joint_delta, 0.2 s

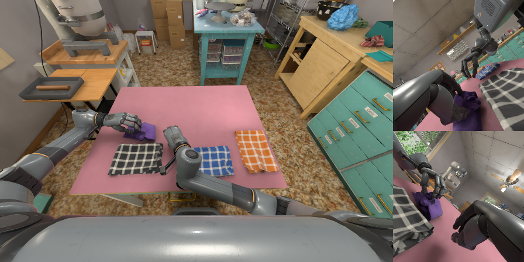R joints 12 18 -67 111 -38 -55 62, 451 121 183, 48 22 -85, 76 38 53, 6, tips 17 35 123, 25 58 125, 6 58 125, -14 59 121. L joints 23 60 -40 57 -30 89 65, 503 299 175, 0 -65 -76, -4 76 -65, 31, tips 17 -22 124, 26 -70 125, 6 -70 124, -15 -69 121. Torso joints 635. Base. Head 0 54. Camera 123 0 696, 58 0 -81, 0 -100 0

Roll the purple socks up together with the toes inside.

R500500500500500500500501t500500500i500499500m500500500r500500500 L487531512541494468521506t500503500i501496500m500496500r499495500 B500500500 E500499
